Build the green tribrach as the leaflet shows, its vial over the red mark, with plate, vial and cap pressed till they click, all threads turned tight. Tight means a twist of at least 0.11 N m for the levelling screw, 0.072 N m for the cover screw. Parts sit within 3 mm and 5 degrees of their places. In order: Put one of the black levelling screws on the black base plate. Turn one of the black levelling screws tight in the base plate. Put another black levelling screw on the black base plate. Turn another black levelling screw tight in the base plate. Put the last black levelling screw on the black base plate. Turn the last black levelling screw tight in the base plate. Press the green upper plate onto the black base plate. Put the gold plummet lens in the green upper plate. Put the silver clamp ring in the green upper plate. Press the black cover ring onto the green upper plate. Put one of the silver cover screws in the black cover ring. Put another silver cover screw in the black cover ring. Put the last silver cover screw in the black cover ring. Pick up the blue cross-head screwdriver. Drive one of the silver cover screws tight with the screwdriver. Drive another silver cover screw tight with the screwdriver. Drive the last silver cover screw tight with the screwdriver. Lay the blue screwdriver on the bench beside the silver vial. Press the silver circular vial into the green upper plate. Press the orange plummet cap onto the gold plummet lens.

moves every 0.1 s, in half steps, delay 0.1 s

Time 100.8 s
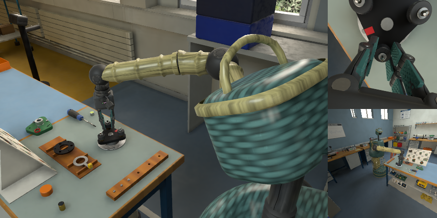C532 R429685518500600500400500497026e545605492

R500504500500606500500e493482493
R500504500500606500500
R500504500500606500500e493482493
R500504500500606500500
R500504500500606500500e489480490
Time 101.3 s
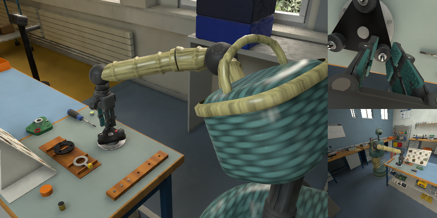C532 R429685519500600500444500583026e543599489

R500504500500606500500
R500504500500606500500e490478488
R500504500500604500500
R500504500500604500500e486474486
R498504500500606500500e486476486
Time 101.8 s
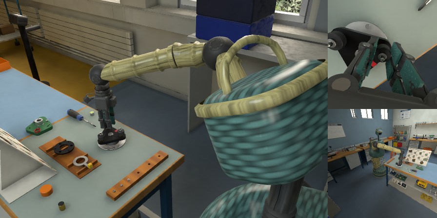C532 R429685519500600500539500592026e541593486

R498504500500606500500
R500504500500604500500e483470481
R500504500500604500500e482474483
R500504500500606500500
R500504500500606500500e478470476
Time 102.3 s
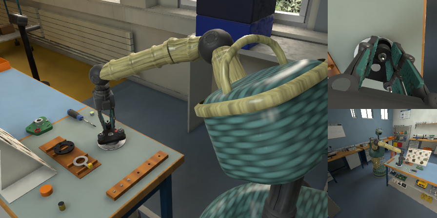C532 R429685519500600500599500516026e536584480

R498504498500606500500
R498504498500606500500e474470473
R498504498500604500500
R500504498500602500500e470470471
R500504500500570500500
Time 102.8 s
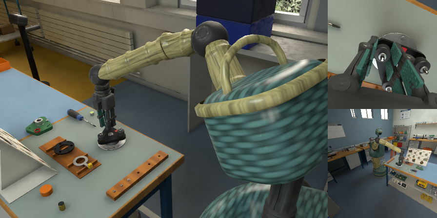C532 R429685519500600500574500432026e530577474

hold
hold
R498502498500502500511
R498500498500494500500
R498500498500454500500e514516516
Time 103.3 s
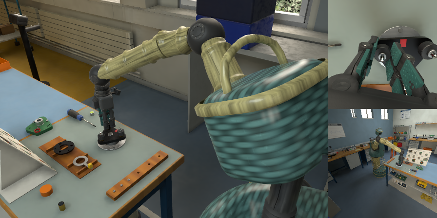C532 R429685519500600500549500413028e528575471

R500498500500412500500
R502498502500394500500e529532531
R500498500500392500500e529534531
R500500498500392500500
R500500498500392500500e524534526
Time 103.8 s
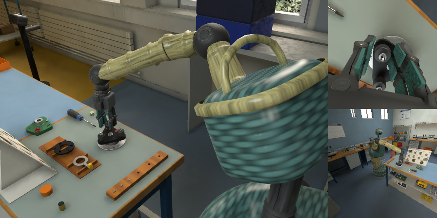C532 R429685519500600500596500472038e534582478

R500500498500392500500
R500500500500392500500e519534523
R498498500500394500500
R500500498500396500500e513532520
R500500498500398500500
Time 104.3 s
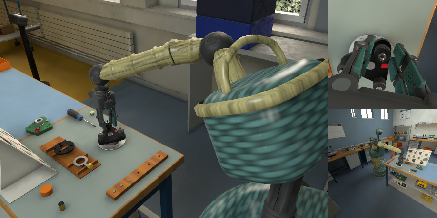C532 R429685519500600500573500568038e539590484

R500500500500398500500e512528516
R500500500500398500500
R500500498500398500500e510526514
R500500498500396500500
R498498500500396500500e508524511
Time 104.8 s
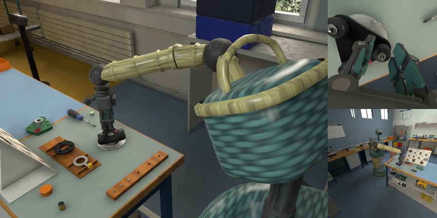C532 R429685518500600500473500596038e543599489

R500498498500398500500
R500500498500398500500e507522509
R500500498500398500500
R500500500500398500500e505522509
R500498500500396500500
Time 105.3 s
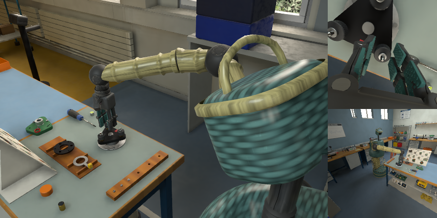C532 R429685519500600500405500531038e545605492

R500500498500396500500e505522509
R498500498500404500500
R498500500500422500500
R500498500500444500500
R500498498500472500500
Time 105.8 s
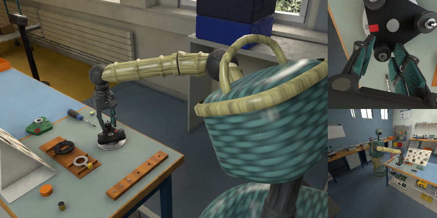C532 R429685519500600500415500448038e546608493

R500500498
hold
R500500500500502500462
Re502506502
R500498498
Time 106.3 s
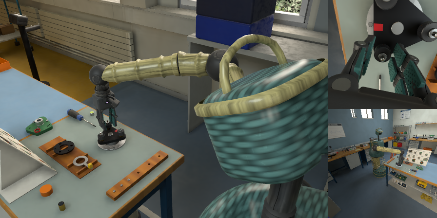C532 R429685519500600500419500442028e546609493

hold
R500498498500516500500
R500498498500554500500
R500498498502586500500e497486495
R500498498502598500500
